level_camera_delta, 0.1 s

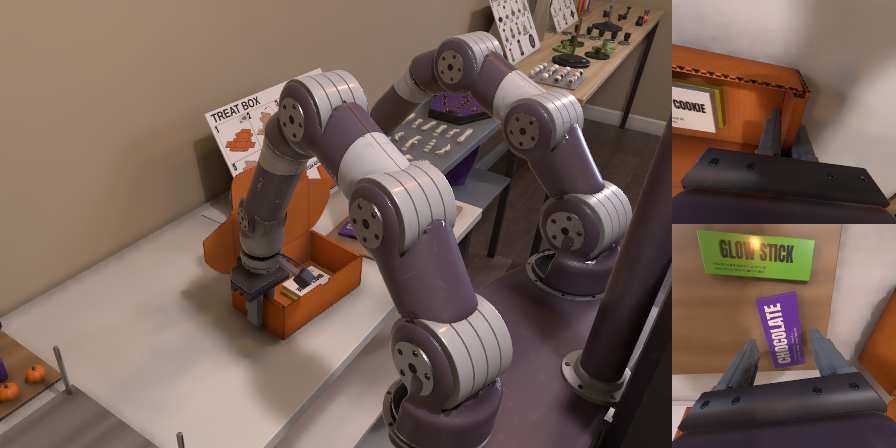R 96 676 1090, 0 100 -1, -38 -1 -93, 72. L -113 702 796, -6 100 5, -65 0 -76, 13. Base. Camera 1526, 2 53 85, 100 -4 0

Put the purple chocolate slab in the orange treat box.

R501523501500500500500 L500500500500500500496 B500500500
